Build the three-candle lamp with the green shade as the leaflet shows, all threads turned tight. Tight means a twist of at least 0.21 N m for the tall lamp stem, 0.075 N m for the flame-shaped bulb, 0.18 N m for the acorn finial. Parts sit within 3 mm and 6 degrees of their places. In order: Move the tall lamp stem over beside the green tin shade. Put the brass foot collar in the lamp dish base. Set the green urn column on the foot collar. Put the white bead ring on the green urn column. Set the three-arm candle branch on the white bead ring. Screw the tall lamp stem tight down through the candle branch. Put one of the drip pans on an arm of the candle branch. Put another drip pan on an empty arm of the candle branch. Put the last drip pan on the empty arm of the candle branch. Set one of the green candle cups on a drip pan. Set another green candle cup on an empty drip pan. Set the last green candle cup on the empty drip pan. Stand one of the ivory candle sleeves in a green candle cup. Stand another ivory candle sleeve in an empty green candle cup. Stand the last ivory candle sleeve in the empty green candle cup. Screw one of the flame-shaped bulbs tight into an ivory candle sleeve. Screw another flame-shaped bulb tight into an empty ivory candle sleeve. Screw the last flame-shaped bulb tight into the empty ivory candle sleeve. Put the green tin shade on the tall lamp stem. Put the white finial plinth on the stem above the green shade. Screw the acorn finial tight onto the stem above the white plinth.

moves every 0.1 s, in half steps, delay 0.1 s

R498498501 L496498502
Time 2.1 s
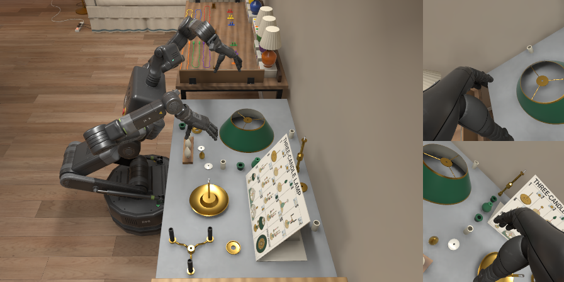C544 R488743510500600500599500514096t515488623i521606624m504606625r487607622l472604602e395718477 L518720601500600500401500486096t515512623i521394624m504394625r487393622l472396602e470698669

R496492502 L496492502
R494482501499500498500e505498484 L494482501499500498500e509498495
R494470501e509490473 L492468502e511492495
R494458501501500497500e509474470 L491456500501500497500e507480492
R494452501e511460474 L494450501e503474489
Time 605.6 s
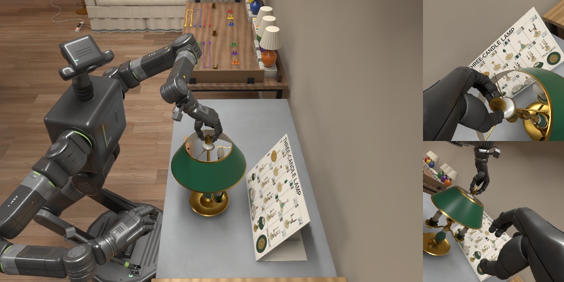C544 R452717385543576548551435557049t515515624i524579625m506578625r490540566l478539560e348710361 L496708468502600501400502504020t514471624i523436625m506437625r490457556l478458551e475663548

hold
L501504502
Lt502488497m500507497
Lt501487497i499507498m500508497
L499498503t502486496i499508498
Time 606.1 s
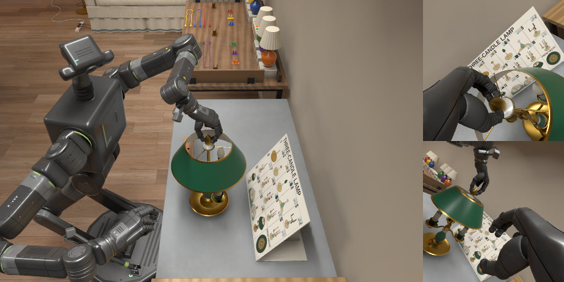C544 R452717385543576548551435557049t515515624i524579625m506578625r490540566l478539560e348710361 L496709468502600501400502504020t515471624i523436625m506437625r490457556l478458551e475664548

hold
hold
Lt501486496
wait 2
L500498504500512500500
L500498504500532500500
L500500504500566500500
L500500504498598501500t500485496m499509497
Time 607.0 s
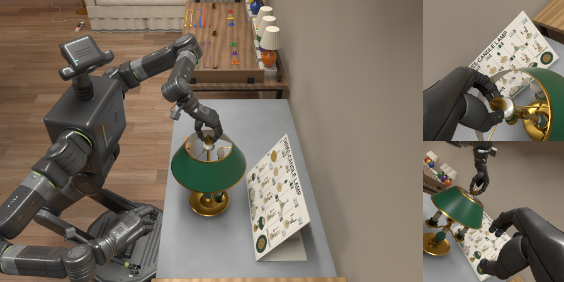C544 R452717385543576548551435557049t515515624i524579625m506578625r490540566l478539560e348710361 L496709468502600501402502520020t515471624i523435625m507437625r490457556l478458551e476665551

L500498504498608501500e506556573
L500500504500606500500i499509497m500509496
L502500504500602500500m500509496
L502500504498604501500
L501498502498606501500e518568482
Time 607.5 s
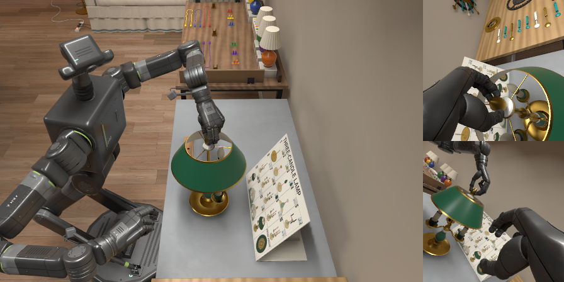C544 R452717385543576548551435557049t515515624i524579625m506578625r490540566l478539560e348710361 L497709468502600500459501591019t516470624i524435625m506437625r490457556l478458551e478679566

L502498504498608501500
L501500502499614503500
L501500502500616500500
L499498503498600501500e509498412
L499498503498558501500
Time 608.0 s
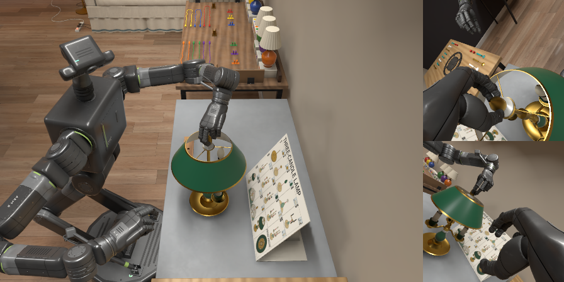C544 R452717385543576548551435557049t515515624i524579625m506578625r490540566l478539560e348710361 L497709468500600498554501584019t516470624i524435625m506437625r490457556l478458551e482691553

hold
hold
hold
L499498503500498500500t499488497i499508498m500508497
L499498503502494499500t500495499i500503499m500503499
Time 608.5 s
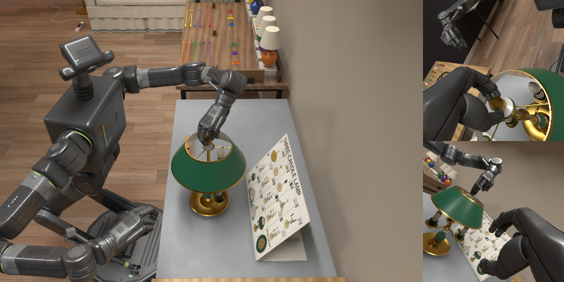C544 R452717385543576548551435557049t515515624i524579625m506578625r490540566l478539560e348710361 L497709468499600498567502574019t515470624i524435625m506437625r490457556l478458551e483690547

L497498504502484499500t500501500i500499500m500499500
L497498504502472499500m500499500
L497498504502442499500t501501500i500498500m500499500
L497496504504410498500t501502500i500497500m500498500e491484570
L496496502502396499500
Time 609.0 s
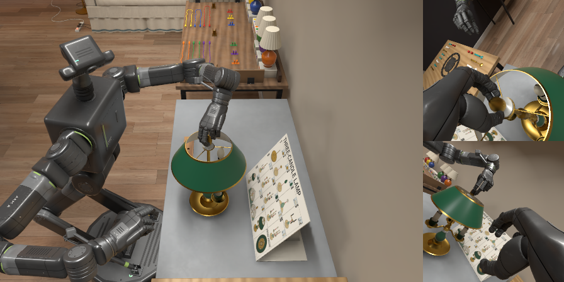C544 R452717385543576548551435557049t515515624i524579625m506578625r490540566l478539560e348710361 L497709468500600500540500592024t515473625i524433625m506434626r490457556l478458551e482690552

L496496502498394501500i500499500m500499499e482460561
L498498501497394499500i500501500
L498498501497396499500i500502500
L497500499498396501500
L499498498498396501500m500501500
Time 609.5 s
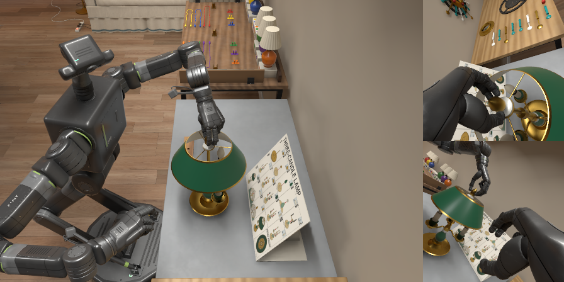C544 R452717385543576548551435557049t515515624i524579625m506578625r490540566l478539560e348710361 L496709468501600501449500586026t515474624i524433625m506432625r490457556l478458551e478680566

L500498500500394500500e489432445
L501498502500394500500
L501496502500392500500
L501498502500396500500
L501498502500430500500
